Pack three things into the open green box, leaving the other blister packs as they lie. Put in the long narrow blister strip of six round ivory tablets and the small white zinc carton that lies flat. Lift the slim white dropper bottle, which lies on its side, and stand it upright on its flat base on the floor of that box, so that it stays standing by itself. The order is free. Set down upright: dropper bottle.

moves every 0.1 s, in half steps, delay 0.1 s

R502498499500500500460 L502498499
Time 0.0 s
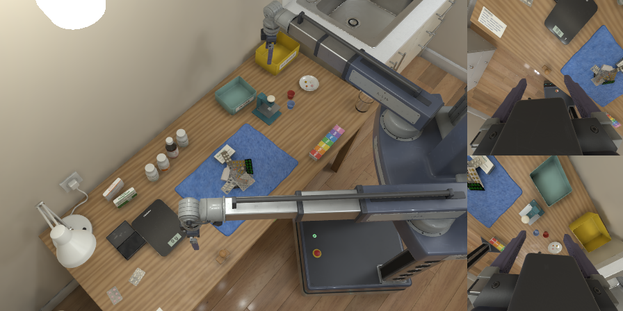C562 R538835555500600500495500600080e556772538 L469835352500600500496500600080e494772353

R501498497500500500460
R498498494503502501460 L503498497
R494498483505506502500 L509498495500500504500
R486496469507510506500 L515498490501498508500
R477496451510518509466 L525496486501496513500
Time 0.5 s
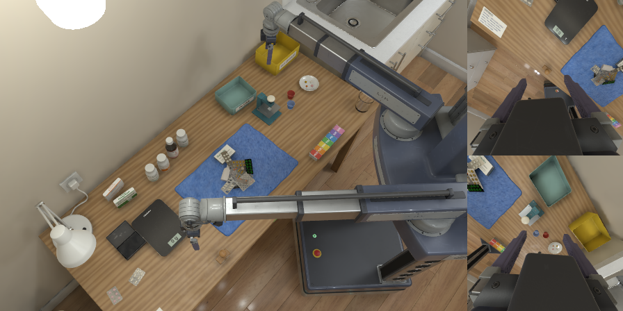C562 R537835553499600502498498600068e556772534 L470835351498600500496500600080e497772352

R466494429514526514500 L535496480499496515500
R457490410518532519500 L546494476497496520500
R448486394522538524500 L552490469497494525500
R443480385522542528500 L556486468498494529500
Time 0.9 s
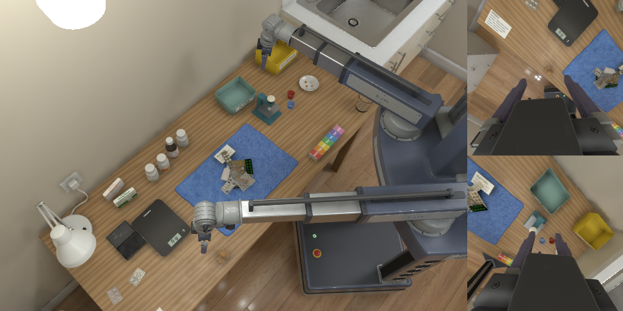C562 R529834538490598514518488598039e556772510 L478834347486599499492500600080e515772349

R440476384519542531500 L558484467498494529500
R439472382517542534500 L559480469496494529500
R439468382516540537500 L558478467496492527500
R439464380515540539500 L558476467496492527500
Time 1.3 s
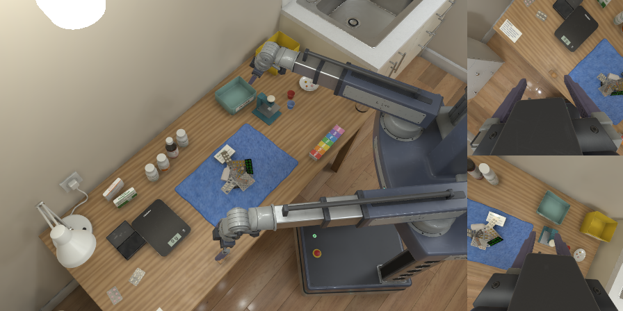C562 R517829514476591533550482585039e555772480 L489831341466594496488500599080e539772346

R440460384513538540500 L558472467496494527500
R440456384511536541500 L559470469496494529500
R443454385510534543500 L557466469496494527500
R446454392508532542500 L553468471495494526500
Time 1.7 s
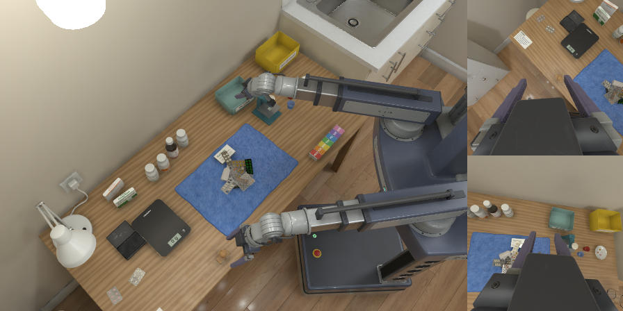C562 R503820487461576552576494565039e552772452 L503825333446584490482500598080e561772343

R451456407506526538500 L546470474496494523500
R460464425503520531500 L538474481496494519500
R473472446502514523500 L527480485497496514500
R483482466501510515500 L516486492497498508500
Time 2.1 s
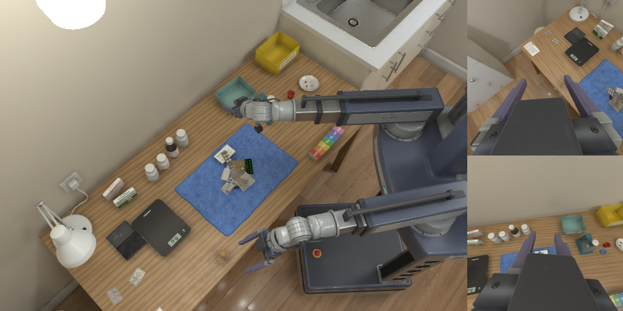C562 R495813470454564561584510553039e548772435 L511820329436576486479500598080e575772343

R492490484501504508500 L509492495
R497496493 L504496499499500503500
R500498500
hold
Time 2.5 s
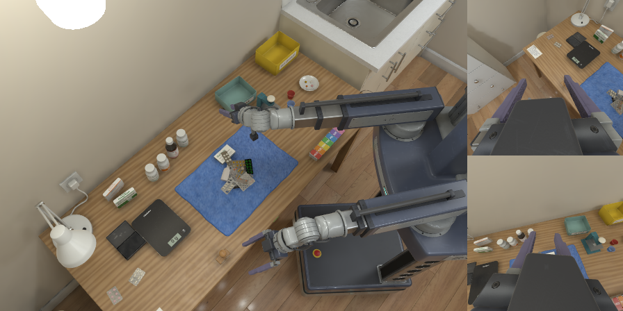C562 R493811468453562562585513551039e548772432 L512819328435574485479500598080e577772343

hold
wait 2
R500502500 L500502500
R500508500e499510498 L500510500e500510500
R500516500e499518498 L500518500e500518500
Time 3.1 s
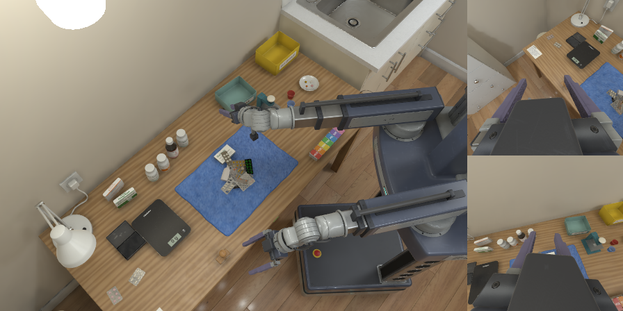C562 R493812468453562562585513551039e548773432 L512819328435574485479500598080e577773343

R500524500e500526500 L500524500e500526500
R500532500e500532500 L501530502e500532500
R502538499e500540500 L503538501e500540500
R502544499e500542500 L502544499e497542499
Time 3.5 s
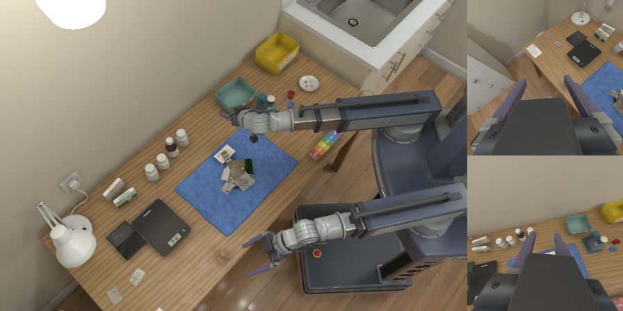C562 R493818468453562562585513551039e548779432 L512825328434574485479500598080e578779343

R500550500e498546501 L500552500e495546498
R500556500e495546504 L500556500e491546499
R501558502e495546504 L500556500e493546498
R501554502e497546503 L500554500e496546500
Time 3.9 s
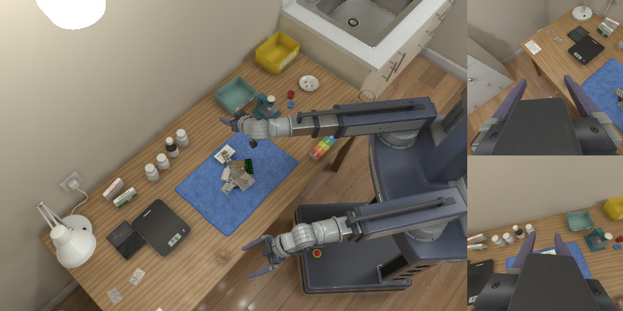C562 R493830468453564561585513551039e547790432 L512837328436575486479500598080e577790342

R500550500e498546501 L500552500e496546500
R500552500e498546501 L500554500e496546500
R500552500e498546501 L500554500e497546499
R500552500e498546501 L500552500e500546500
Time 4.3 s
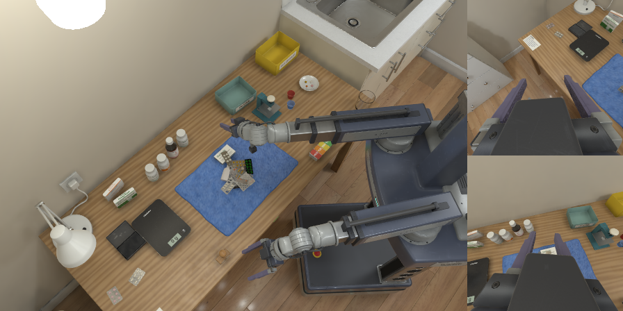C562 R493840468454564561585513551039e547800433 L512847328436576486479500598080e576800342

R500550500e500546500 L501550502e500546500
R502550499e500546500 L503552501e500546500
R502550499e500546500 L500552500e498546501
R500552500e498546501 L500552500e497546499
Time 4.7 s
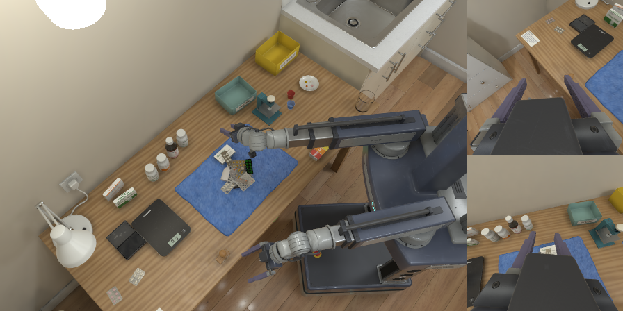C562 R493848468453564561585513551039e547809432 L512856328436575486479500598080e577809342

R501552502e498546501 L500554500e497546499
R501552502e498546501 L500554500e497546499
R500550500e500546500 L500550500e500546500
R500550500e497546499 L502550499e500546500
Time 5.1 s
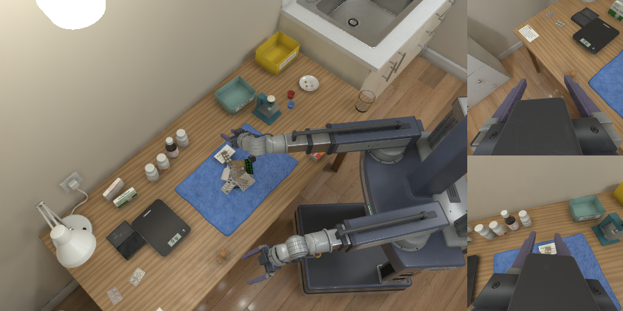C562 R493860468454564561585513551039e547820433 L512867328436575486479500598080e576820342

R500550500e500546500 L503552501e500546500
R500552500e498546501 L500552500e497546499
R500552500e498546501 L500552500e497546499
R500550500e500546500 L500552500e497546499
